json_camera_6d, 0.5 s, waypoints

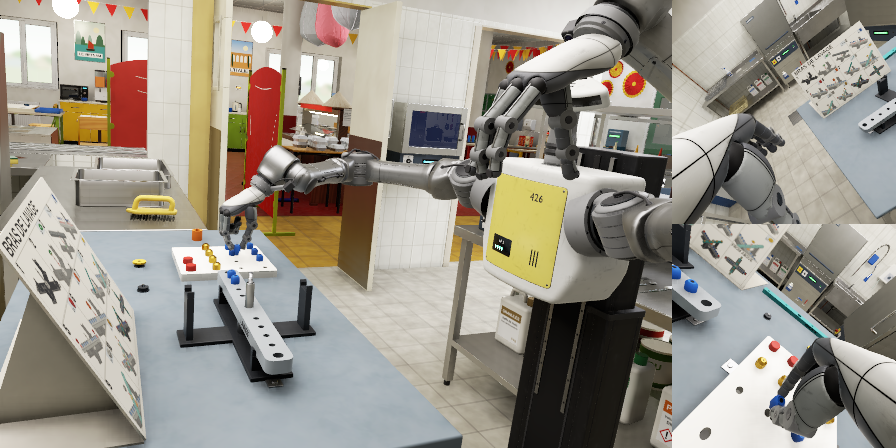R -250 51 1355, -9 97 23, -89 3 -46, 4, tips 16 36 134, 17 64 135, 7 47 78, -11 43 69. L 210 -65 600, -9 97 23, 92 -1 38, 104, tips 9 10 133, 25 -112 135, 7 -113 135, -11 -113 131. Base. Camera 440, 9 -97 -23
{"right": {"position": [-0.250, 0.051, 1.355], "rotation": [0.449, 0.241, -0.861, -0.890, 0.028, -0.456], "gripper": 0.004, "thumb": [0.016, 0.036, 0.134], "index": [0.017, 0.064, 0.135], "middle": [0.007, 0.047, 0.078], "ring": [-0.011, 0.043, 0.069]}, "left": {"position": [0.210, -0.065, 0.600], "rotation": [-0.375, -0.242, 0.895, 0.923, -0.009, 0.385], "gripper": 0.104, "thumb": [0.009, 0.010, 0.133], "index": [0.025, -0.112, 0.135], "middle": [0.007, -0.113, 0.135], "ring": [-0.011, -0.113, 0.131]}, "base": [0.000, 0.000, 0.000]}

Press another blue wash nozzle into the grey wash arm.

{"right": {"position": [-0.230, 0.033, 1.260], "rotation": [0.457, 0.239, -0.857, -0.886, 0.032, -0.463], "gripper": 0.000, "thumb": [0.018, 0.057, 0.127], "index": [0.020, 0.046, 0.127], "middle": [0.007, 0.047, 0.072], "ring": [-0.011, 0.044, 0.063]}, "left": {"position": [0.210, -0.064, 0.599], "rotation": [-0.375, -0.243, 0.895, 0.923, -0.009, 0.385], "gripper": 0.104, "thumb": [0.009, 0.010, 0.133], "index": [0.025, -0.112, 0.135], "middle": [0.007, -0.113, 0.135], "ring": [-0.011, -0.113, 0.131]}, "base": [0.000, 0.000, 0.000]}
